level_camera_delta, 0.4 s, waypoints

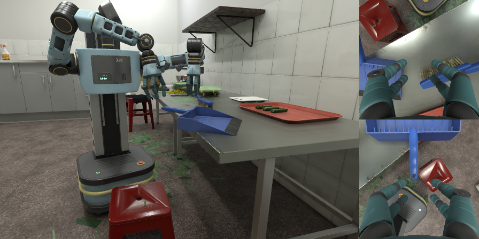R -100 115 896, 20 98 -8, -36 0 -93, 48, tips 19 -32 131, 19 32 131, -19 32 131, -19 -32 131. L 68 117 1031, -1 100 1, 22 0 98, 47, tips 18 32 131, 19 -32 131, -19 -32 131, -19 32 131. Camera 806, 0 24 97, 100 0 0

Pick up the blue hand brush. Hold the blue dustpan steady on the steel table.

R554511491500500499501t500500500i500500500m500500500r500500500 L528504624502588502501t500501500i500500500m500500500r500500500
